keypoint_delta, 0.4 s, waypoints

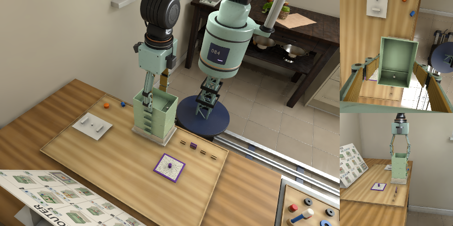R -6 563 598, 0 100 0, 47 0 88, 104. Base. Camera 784, 6 73 68, 100 -9 0

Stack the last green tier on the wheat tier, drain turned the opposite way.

R500500500494500488506500512 B500500500
